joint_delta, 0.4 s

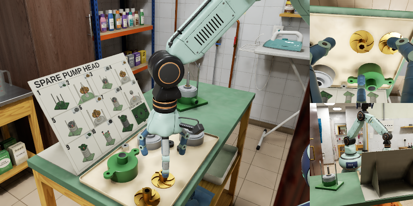R joints -37 35 95 -7 45 -20, 403 324 882, -1 0 -100, 47 88 -1, 103, tips 0 -59 146, 52 29 147, -51 30 146. Torso joints 258. Base. Camera 147 805 1296, 46 -78 -42, -86 -51 1

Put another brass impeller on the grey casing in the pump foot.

R502512503500483499480t500513500i490494500m511494500 B500500500
